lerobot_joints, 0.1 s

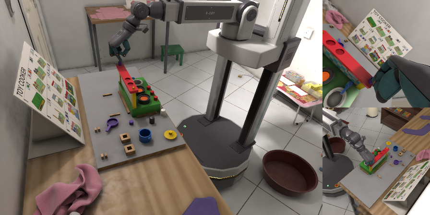R joints 16 93 47 7 -56 -12, 667 -142 1021, 0 -1 -100, 99 -11 1, 0, tips 21 44 80, 19 44 117, 6 37 89, -9 31 78, -19 32 71. Torso joints 695. Base. Camera 1080 712 1473, -49 -62 -61, -81 59 4
{"j1.pos": 15.9, "j2.pos": 92.6, "j3.pos": 46.5, "j4.pos": 6.8, "j5.pos": -56.0, "j6.pos": -11.7, "grip.pos": 0, "thumb_x.pos": 21.2, "thumb_y.pos": 44.4, "thumb_z.pos": 80.0, "index_x.pos": 18.7, "index_y.pos": 44.2, "index_z.pos": 117.1, "middle_x.pos": 6.3, "middle_y.pos": 36.8, "middle_z.pos": 88.6, "ring_x.pos": -8.8, "ring_y.pos": 31.5, "ring_z.pos": 77.8, "little_x.pos": -19.5, "little_y.pos": 32.2, "little_z.pos": 71.0, "t1.pos": 695.4, "forward.pos": 0.0, "left.pos": 0.0, "turn_left.pos": 0.0}

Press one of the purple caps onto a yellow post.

{"j1.pos": 15.9, "j2.pos": 92.5, "j3.pos": 45.0, "j4.pos": 6.8, "j5.pos": -55.7, "j6.pos": -11.8, "grip.pos": 0, "thumb_x.pos": 20.5, "thumb_y.pos": 45.1, "thumb_z.pos": 79.9, "index_x.pos": 17.7, "index_y.pos": 52.2, "index_z.pos": 120.1, "middle_x.pos": 6.4, "middle_y.pos": 36.0, "middle_z.pos": 87.4, "ring_x.pos": -8.9, "ring_y.pos": 31.4, "ring_z.pos": 77.6, "little_x.pos": -19.1, "little_y.pos": 32.3, "little_z.pos": 70.8, "t1.pos": 694.8, "forward.pos": 0.0, "left.pos": 0.0, "turn_left.pos": 0.0}
